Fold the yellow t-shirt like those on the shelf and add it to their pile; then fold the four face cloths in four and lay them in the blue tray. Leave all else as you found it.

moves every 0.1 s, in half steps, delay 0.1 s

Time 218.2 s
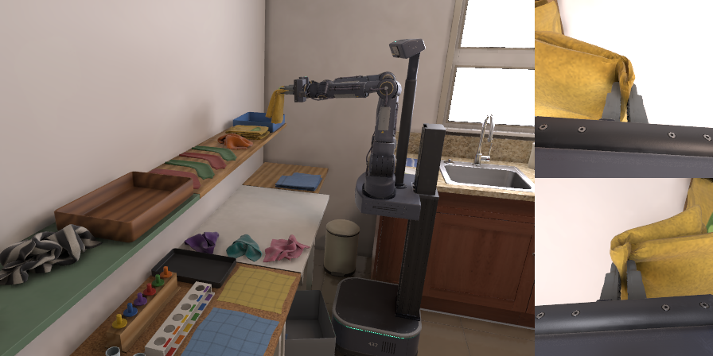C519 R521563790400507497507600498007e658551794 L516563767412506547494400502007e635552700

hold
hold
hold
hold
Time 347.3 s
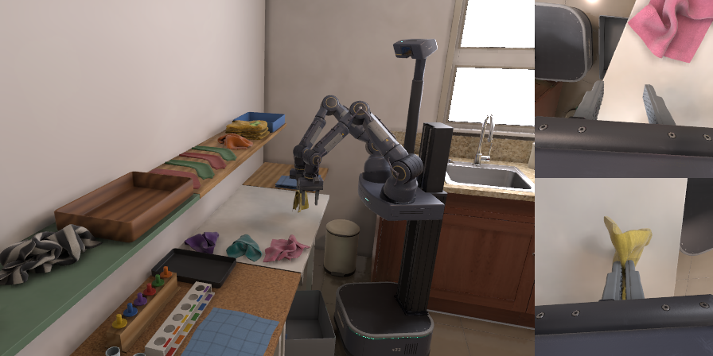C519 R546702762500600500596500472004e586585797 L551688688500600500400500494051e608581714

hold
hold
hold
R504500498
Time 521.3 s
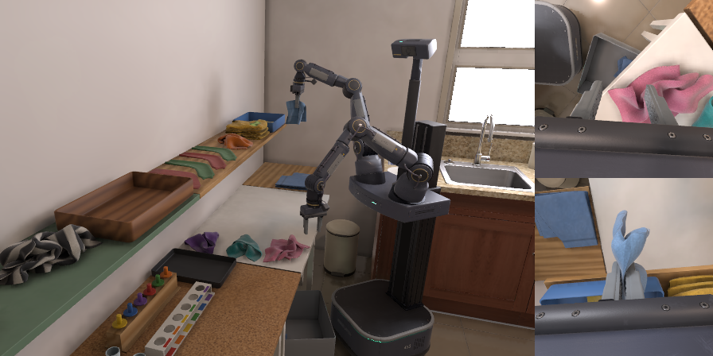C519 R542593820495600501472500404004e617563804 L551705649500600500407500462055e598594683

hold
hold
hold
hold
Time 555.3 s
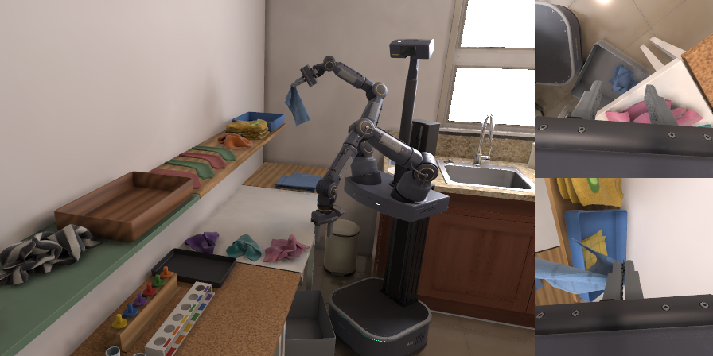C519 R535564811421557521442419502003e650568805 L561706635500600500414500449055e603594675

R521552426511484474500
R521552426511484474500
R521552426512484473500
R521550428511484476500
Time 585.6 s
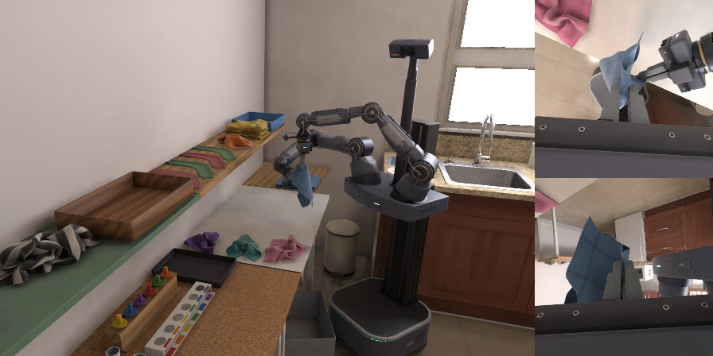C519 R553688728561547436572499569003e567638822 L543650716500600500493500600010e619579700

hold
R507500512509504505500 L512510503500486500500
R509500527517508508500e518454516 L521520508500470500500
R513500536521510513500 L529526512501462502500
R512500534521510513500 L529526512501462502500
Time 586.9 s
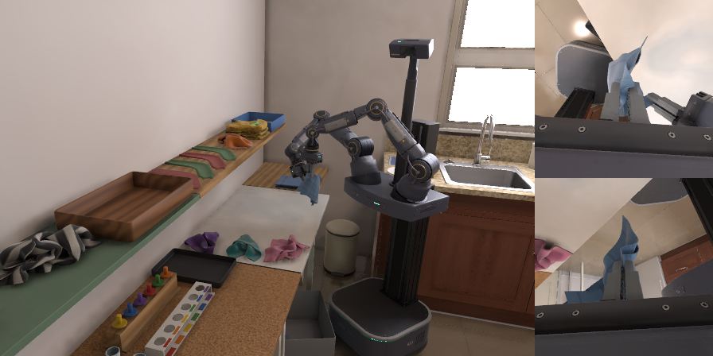C519 R558689748536581453585492551003e582608829 L557666722500600500428500569009e628577711

R510498535520510511500 L526526511500464500500
R509498535520510511500 L526526511500464500500e515508530
R509498535520510511500 L526526511500462500500
R511498537523510512500 L529528512500462500500
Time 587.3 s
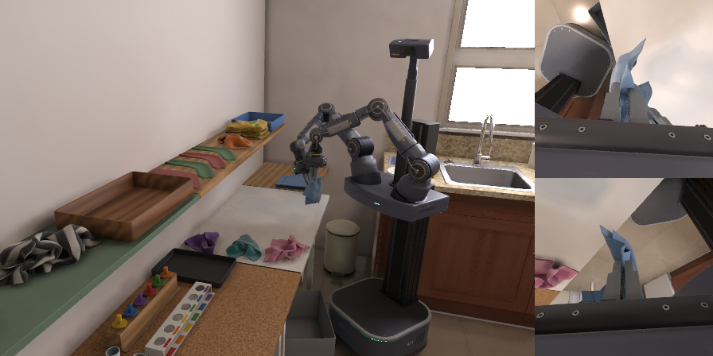C519 R559689755526589463589492544003e588597827 L561672725500600500412500548009e631578716

R510498535523510512500 L528526510500462500500
R509498535522510510500 L528526510500462500500
R509496537520510511500 L526526511500464500500
R509496537520510511500e529444470 L526528511500464500500
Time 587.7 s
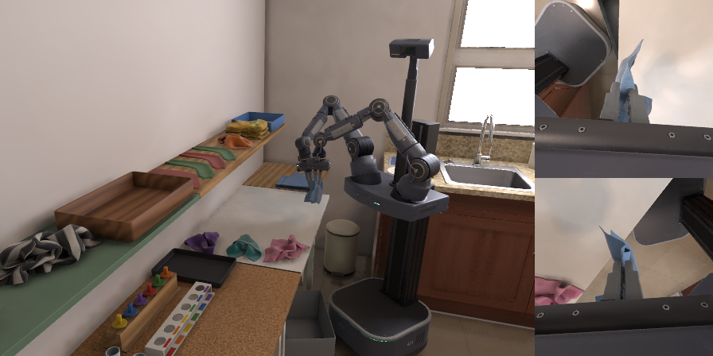C519 R561689762517595474592493537003e594587823 L566677727500600500403500526009e633579721

R511496537521510513500 L527526512500462500500
R511496537523510512500 L527526512500462500500e518514532
R511496537522510510500 L526526511500462500500e518516532
R509496537520510511500 L526528511501462502500
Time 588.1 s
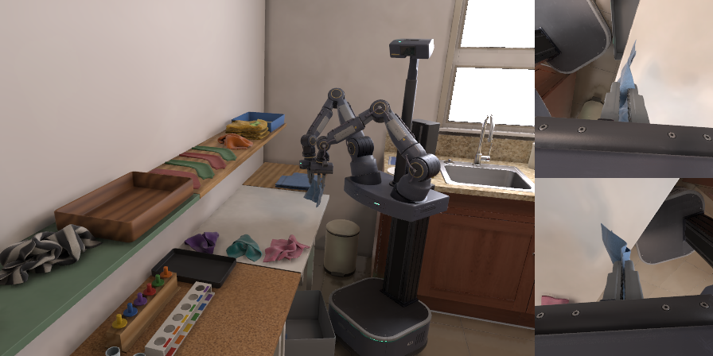C519 R563688770507599490596496529003e598576815 L571684730500600500400500496009e637582726

R509496537520510511500 L526526511500464500500
R510496535520510511500 L525524509500466500500
R507496521514506507500 L518516506500478500500
hold
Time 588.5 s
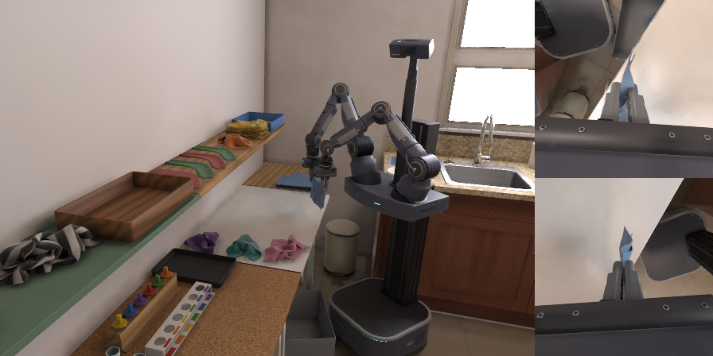C519 R564688776501600500597499524003e602569808 L575688731500600500403500476009e639584730

hold
L502498499500500500500
hold
hold
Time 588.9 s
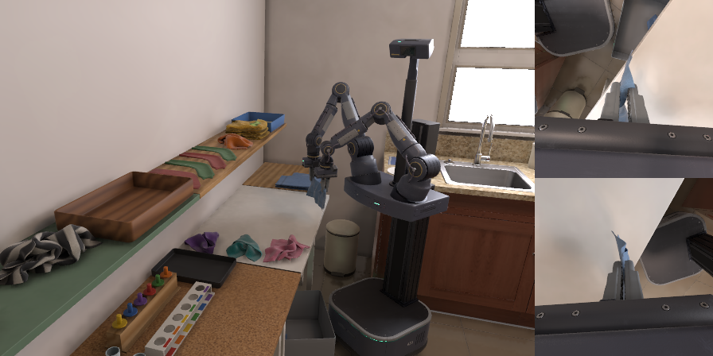C519 R564688776501600500597499524003e601569808 L575688731500600500403500476009e639584730

hold
hold
hold
hold
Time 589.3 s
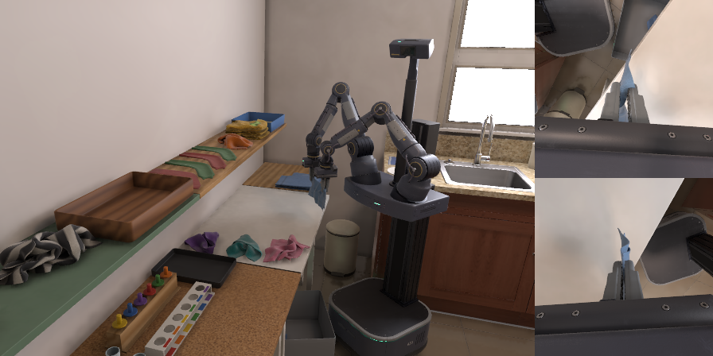C519 R564688776501600500597499524003e601569808 L575688731500600500403500476009e639584730

hold
hold
hold
hold
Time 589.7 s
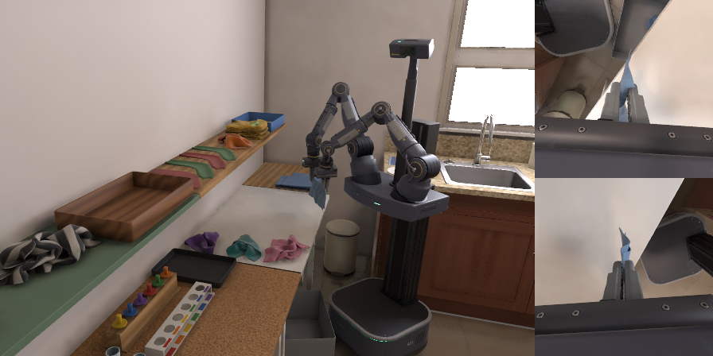C519 R564688776501600500597499524003e601569808 L575688731500600500403500476009e639584730

hold
hold
R497524499 L497522499
R493548499 L492548497
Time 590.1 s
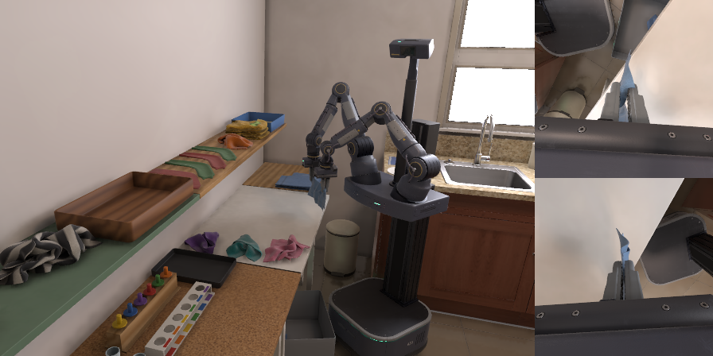C519 R564691776501600500597499524003e600570809 L575691731500600500403500476009e638584730

R490562498 L490562496e468540512
R490560496 L488560497
R483550492e454570539 L482550494
R475544491e459570537 L475544491
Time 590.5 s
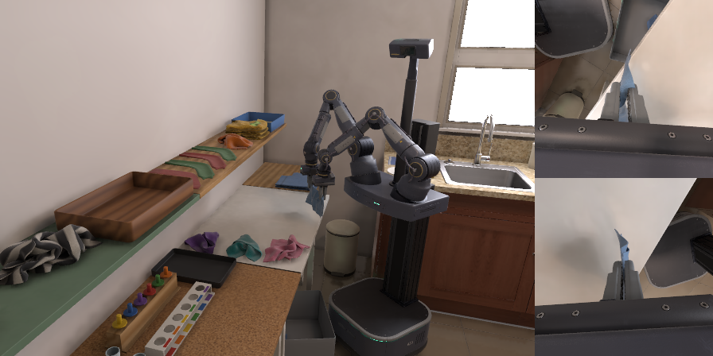C519 R560703775501600500597499524003e589584818 L571703730500600500403500476009e632592732

R468538492e466570532 L470540491
R468538492e468570527 L467540490
R463538490e464568518 L463540490500500500500
R458540488501500497500e455566506 L455540487501500497500
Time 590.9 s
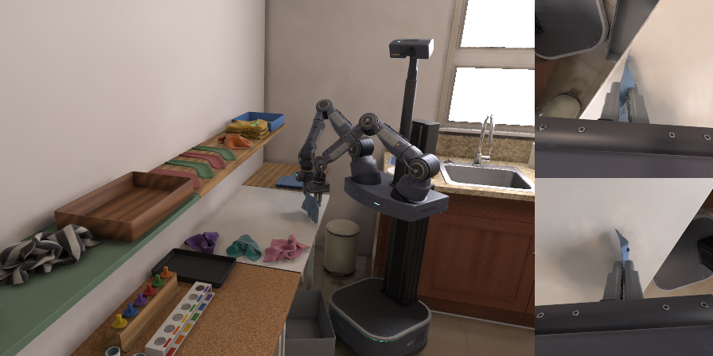C519 R553710774501600500597499524003e581598823 L565710729501600500403501476009e624600731

R453540487e460574508 L452538485503500497500
R453540487500500496500e466576508 L452538485503500497500
R456538488500500496500e468568501 L456538488501500497500
R459536489503500497500e467564494 L460538489500500496500
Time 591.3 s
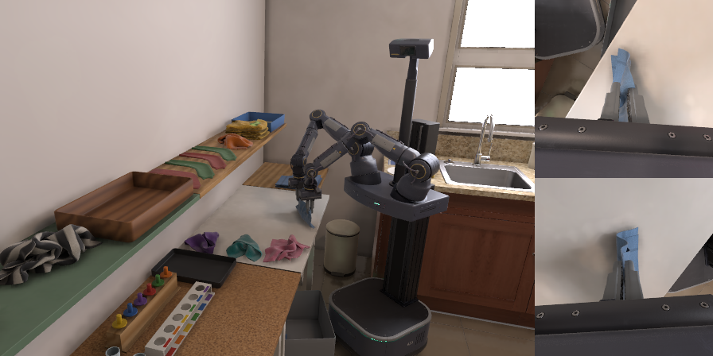C519 R542720771505600501597495524003e574613824 L554719726504600501403504476009e614611726

R460534489503500497500e472568497 L460536489500500496500
R462536488501502497500 L460536489503500497500
R462532488500502496500 L461532490503500497500
R461530490500500496500 L460530489501500497500
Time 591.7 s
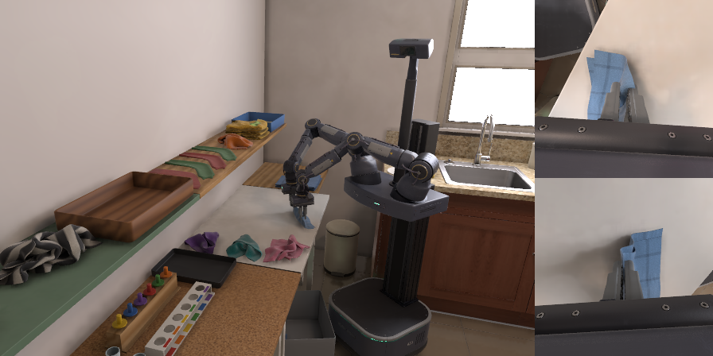C519 R534727769508600502597491523003e568625822 L545727724508600502403508476009e607623720

R460528489500500496500 L460528489500500496500
R463528490503500497500 L462528488
R467522490 L467522490501500497500
R475514493 L475514493
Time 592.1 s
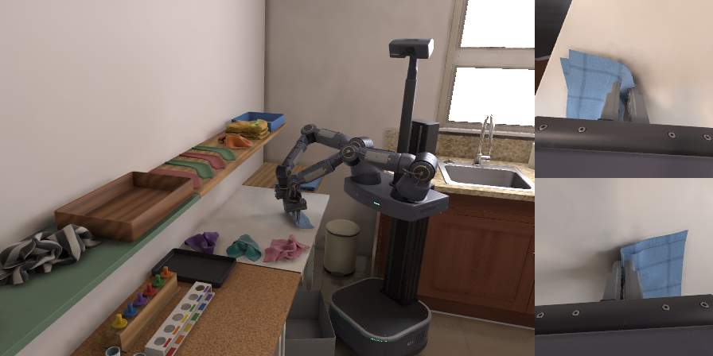C519 R526732767511599503597489523003e562632817 L537732722511599502403511476009e601636712

R488504497 L488504497
hold
R502498499
hold
R502498499500500500510 L504498500501500502507
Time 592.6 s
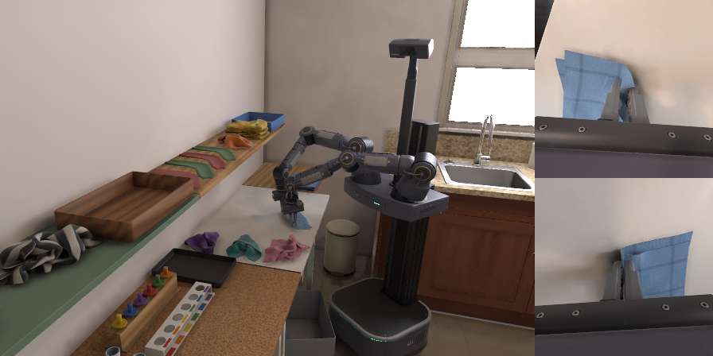C519 R525733767510599503597489523003e561633816 L536733722510599502403511476009e600639709

R502498499500500500506
L503498501500500500500
hold
R502498499500500500507 L503500497500500500510
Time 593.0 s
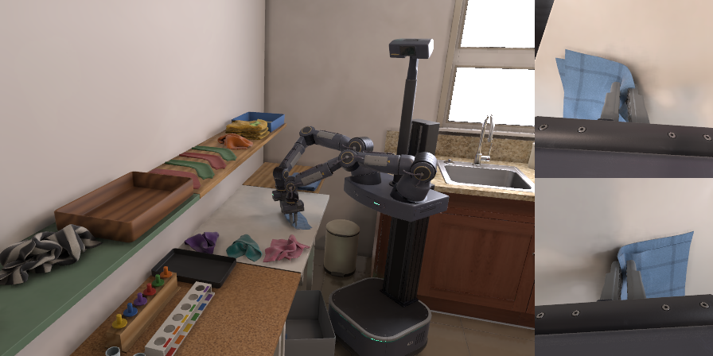C519 R525733767511599503597489524007e561633816 L536733722510599502403510476011e600639710

L504498498500500500503
hold
hold
hold
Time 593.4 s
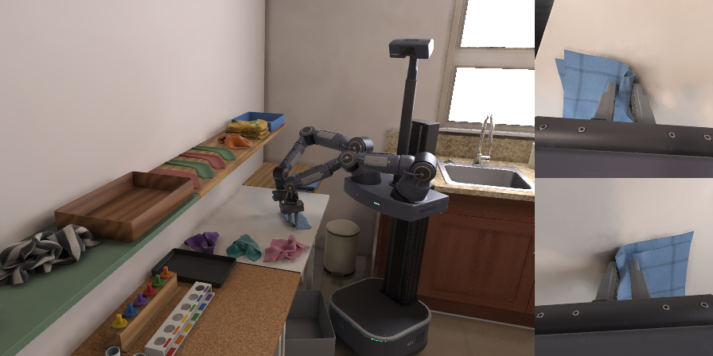C519 R525733767511599503597489524014e561633816 L536733722510599502403511476019e600639709

hold
R503498501500500500508 L502498499501500502508
hold
L502498499500500500500
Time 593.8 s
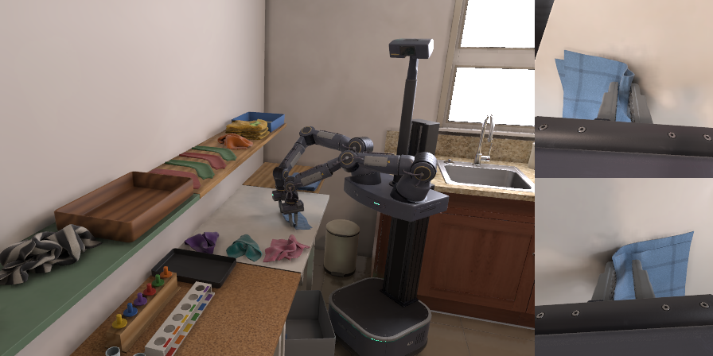C519 R525733767511599503597489524022e561633816 L536733722510599503403510476014e600639710

L504498498
hold
hold
R501496497 L502496499
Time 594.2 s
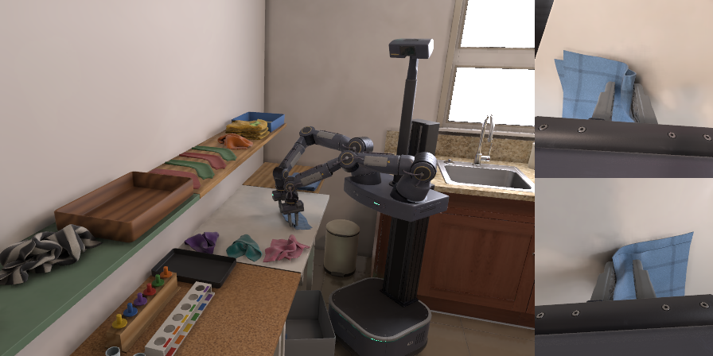C519 R525733767511599503597489524022e561633816 L536733722510599502403510476022e600639709

R494490496499500503500 L495490498499500503500
R487482495499500507504 L488482497499500507503
R482478494497500508500 L482476494499500507500
R483472496498500510513 L484472494499500509513
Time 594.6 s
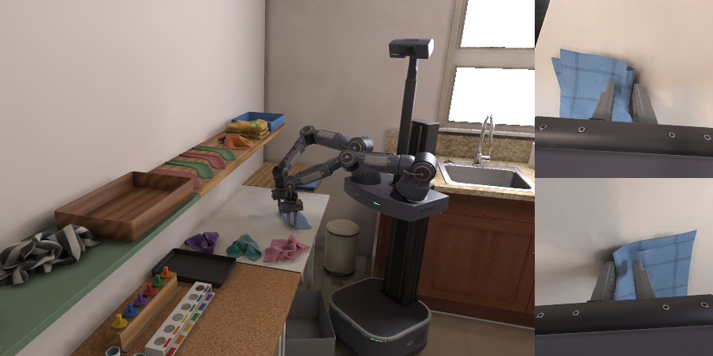C519 R523730766507600502597492524022e561631816 L534730721507600502403507476022e600637710

R488456497497500514500 L487456495497500514500
R492438497495500519500 L493438499495500519500
R499454498 L500452500496500515500e521448534
R500478500 L504478498e510482518
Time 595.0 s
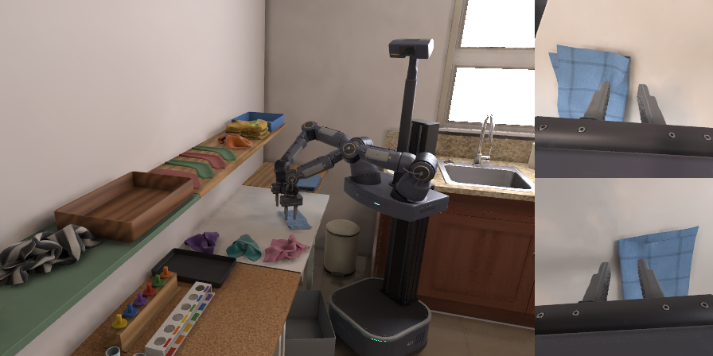C519 R521721766497600499597503524035e565624819 L532720721496600499403496476035e603626715

R501498497500500500500 Le499506503
hold
hold
hold
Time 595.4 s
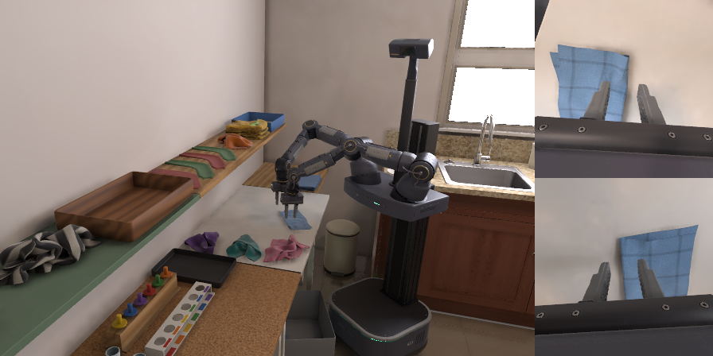C519 R520721765497600500597503524035e565624819 L531721720496600499403496476035e603626716

R510498493495514504505 L515480470501496497500
R518498486490528507511 L526462439501494497500
R523496482486534508500 L530450422501492497500
R521498482486536508516 L532452421501492497500e506440484
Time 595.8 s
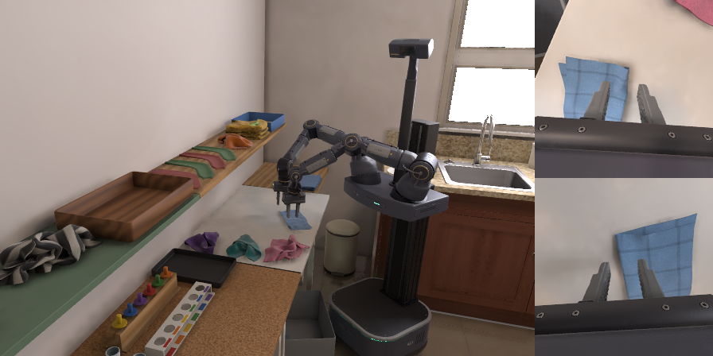C519 R523721763492599493600508505041e567623821 L536713709498600500404498472035e604616714

R519498483486536508500 L531454424501492497500
R521498482485536506509 L532456421501492497503
R522496484485534506500 L533472414499492498500
R522498484486536508505 L535488403499490498506
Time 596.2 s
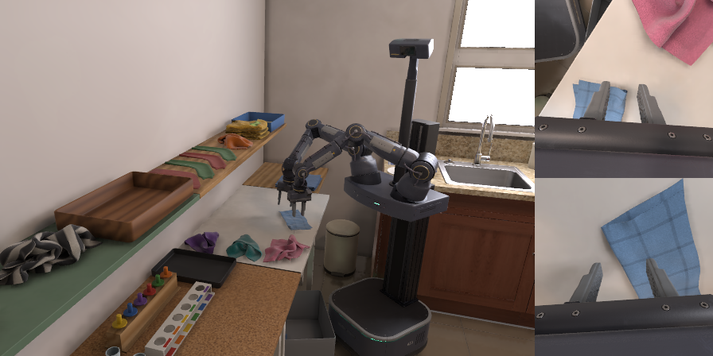C519 R527720760486598487598512482057e571624825 L541707694499600500406499467035e605605708

R519498483486536508500 L536496400499490498500e494476461
R519498483486534508506 L535496403500490500510e493478459
R520498485486536508500 L536496400500490500500e493480457
R520496485486536508505 L535496398500490500503
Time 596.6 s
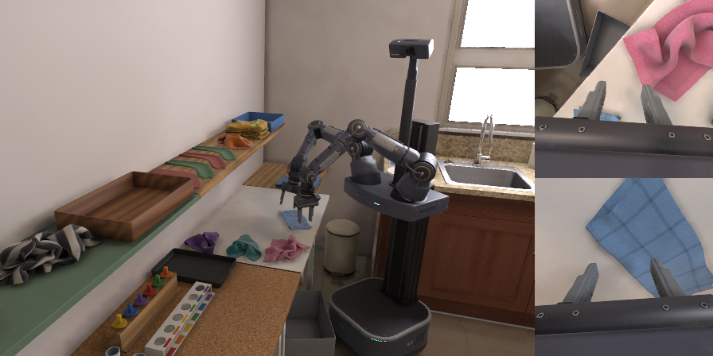C519 R530720757476596482589514457068e575627828 L548706674500600501408500460045e604599699

R520498485486536508500 L537498397500490500500
R520498485486534508506 L536498402498490501503
R522498484486536508500e522542515 L536496400498490501500e494490446
R521496487486536508505e515534511 L536496400500490500504e494494446
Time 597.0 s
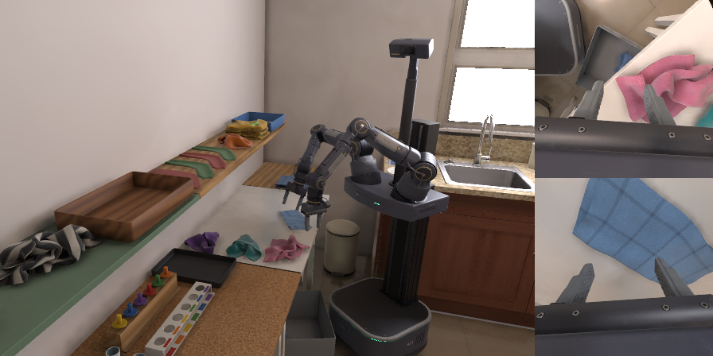C519 R534720754466592480575514435079e580635832 L554706654499600500411500454051e603595688

R520496485486536508500e512530508 L537496397500490500500
R521498487485536506505e507528501 L534496407500492500500
R521498487485536506500e504528500 L522498439500494500500
R519496488486534508506e503532497
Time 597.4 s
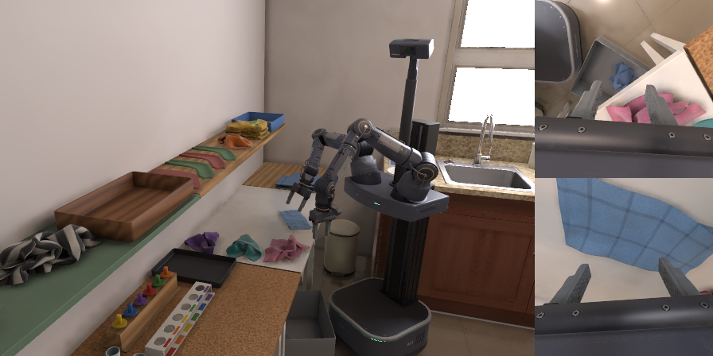C519 R537720751457588481555509417089e582641833 L560706636500600501414500449055e602595677

R521496487488534507500e500538496 L502498499
R521498487488536507505e495540493
R520496485486536508500e493540490
R519498488486532508500e493534490
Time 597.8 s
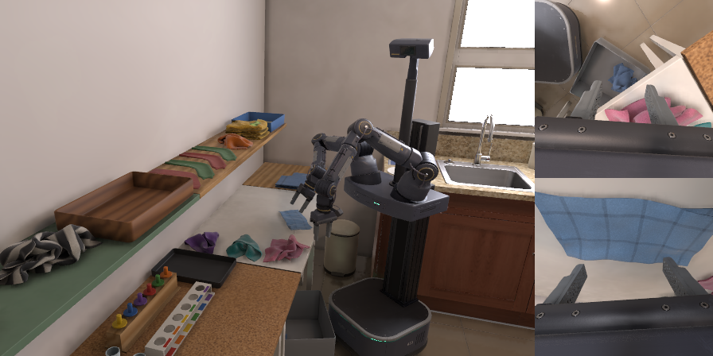C519 R541719748447583485530502405100e582648832 L560706636500600500414500449055e602595677

R514498492491522504500
hold
hold
hold
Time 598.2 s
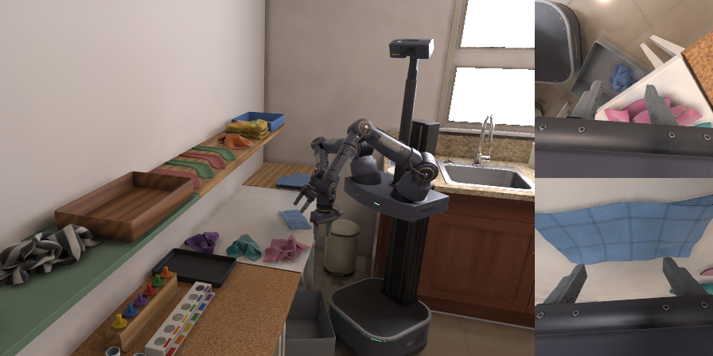C519 R542719748445582487523500403100e581652831 L560706636500600500414500449055e602595677

R502502499 L502504499
R502516499e500516500 L502516499e500520500
R502534499e500534500 L502534499e500536500
R503544501e500544500 L502542499e500546500
R503538501e500540500 L502540499e501542502
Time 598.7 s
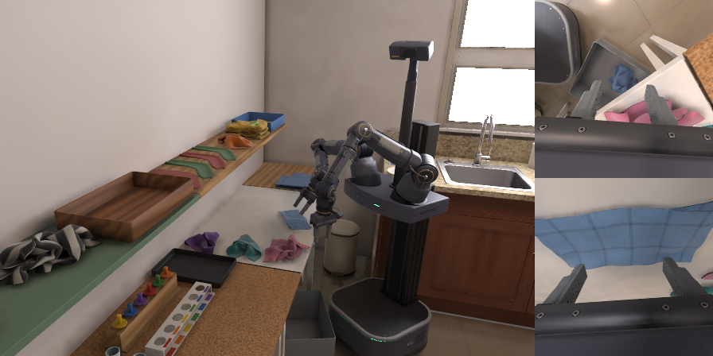C519 R542726748445582487524500403100e581658831 L560712636500600500414500449055e602601677

R502528499e500530500 L502528499e501532502
R502510499e498514501 Le501514502
Re501504502
hold
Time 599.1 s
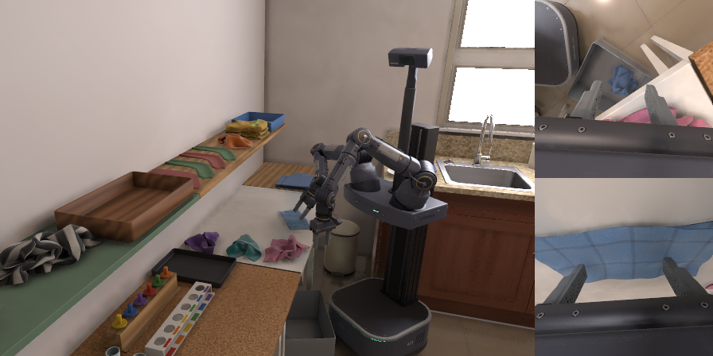C519 R542729748445582487524500403100e581661831 L560715636500600500414500449055e602605677

L504500500
hold
R499500498
R492502492e483494490
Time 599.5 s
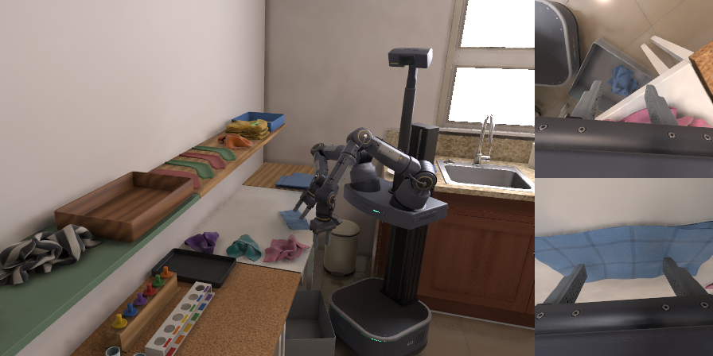C519 R542729748445582487524500403100e581662831 L560715636500600500414500449055e602605677

R483504486499500503500e469486483
R478506483e465486480
R480508484e470492480 L502500499
R490510491e478492485
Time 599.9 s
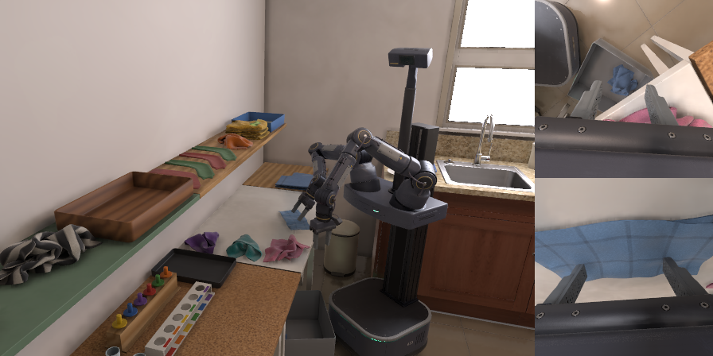C519 R538731745444582486523500403100e575660827 L560716636500600500414500449055e602605677

R498512496e485492491
R503512501e488490492
R503510501e489490494
R502506499
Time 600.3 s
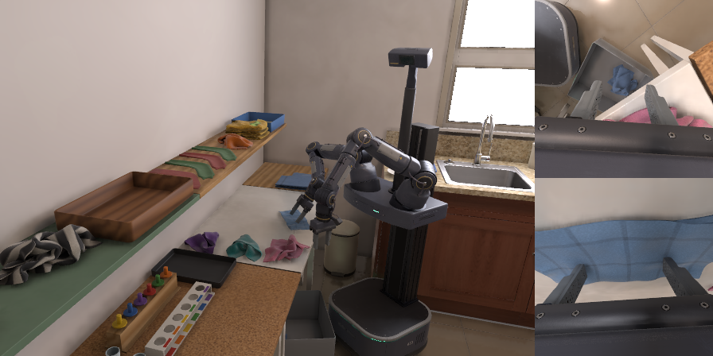C519 R538734744444582486524500403100e572658825 L560716636500600500414500449055e602605677

R502504499
hold
hold
R502504499500500500495
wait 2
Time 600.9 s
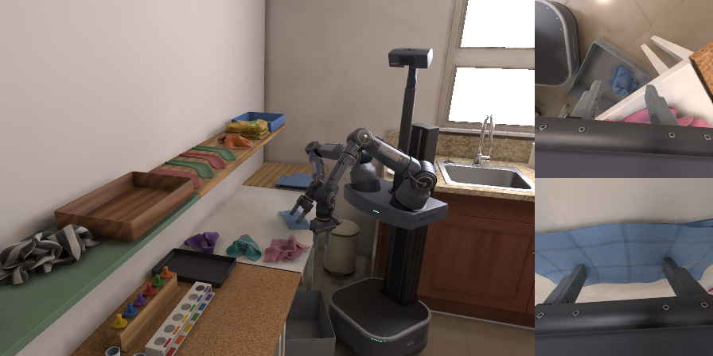C519 R538734744444581486524500403100e572658825 L560716636500600500414500449055e602605677

hold
hold
hold
R503504501502500499496
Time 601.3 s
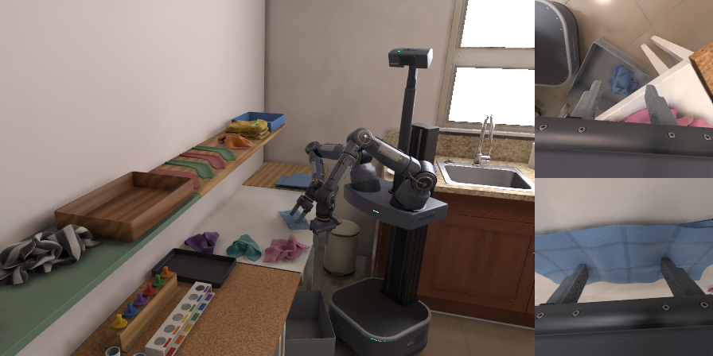C519 R538734744443581486524500403095e572658825 L560716636500600500414500449055e602605677

hold
hold
hold
R503504501499500498496
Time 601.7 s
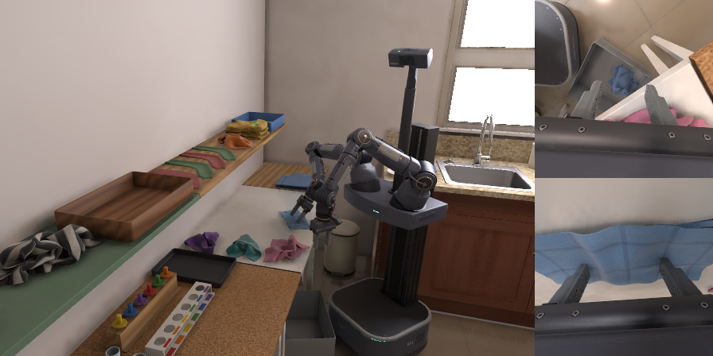C519 R538734744444581486524500403091e572658825 L560716636500600500414500449055e602605677

hold
R503504501502500499500
hold
hold
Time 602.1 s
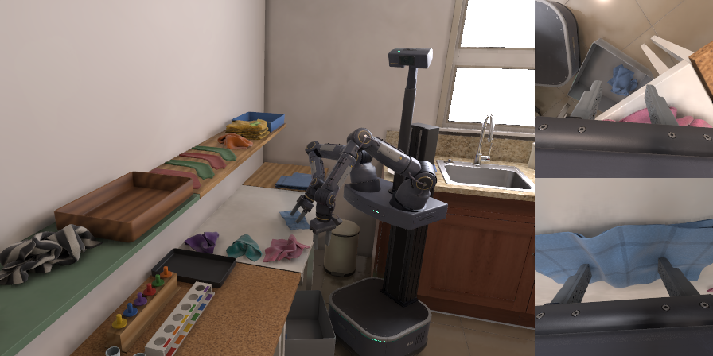C519 R538734744444581486524500403087e572658825 L560716636500600500414500449055e602605677

R503504501499500498496
hold
hold
hold
R503504501502500499496
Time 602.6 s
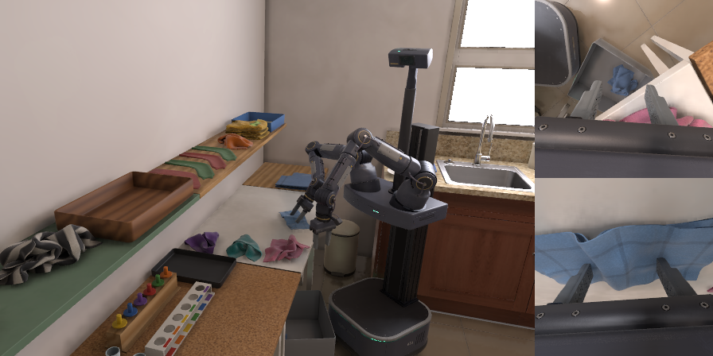C519 R538734744444582486524500403083e572658825 L560716636500600500414500449055e602605677

hold
hold
hold
R503504501500502500496
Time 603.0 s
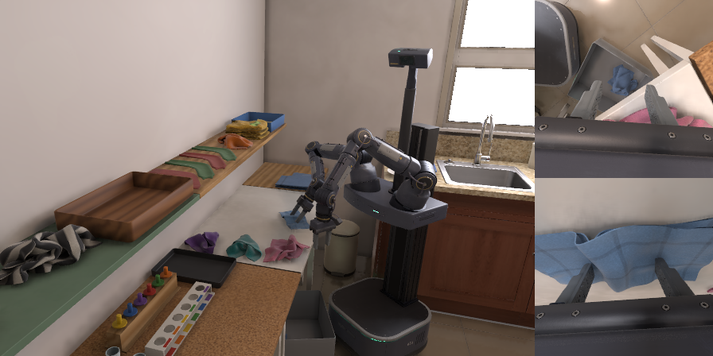C519 R538734744444582486524500403076e572658825 L560716636500600500414500449055e602605677

hold
hold
hold
R503504501501500497495
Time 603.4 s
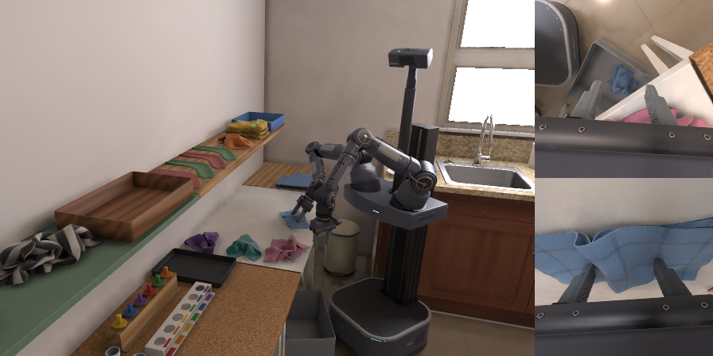C519 R538734744443581486524500403076e572658825 L560716636500600500414500449055e602605677

hold
hold
hold
R503504501500500500496
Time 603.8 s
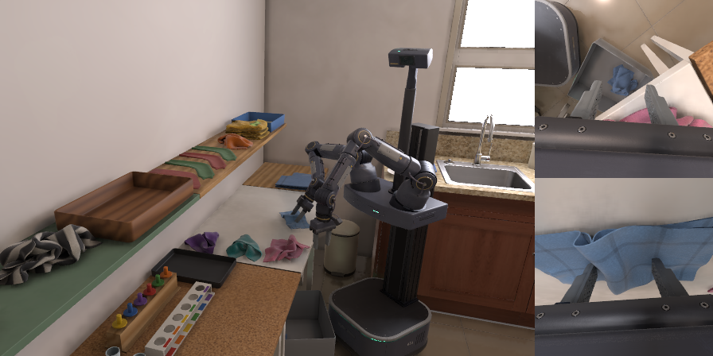C519 R538734744444582486524500403067e572658825 L560716636500600500414500449055e602605677

hold
hold
hold
R503504501502500499496
hold
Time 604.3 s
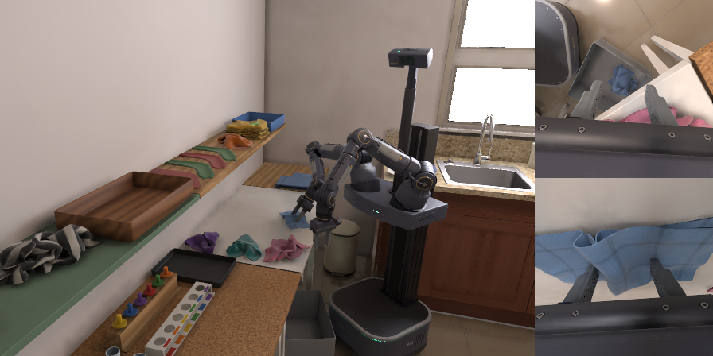C519 R538734744444581486524500403064e572658825 L560716636500600500414500449055e602605677

hold
hold
R503504501500502500496
hold
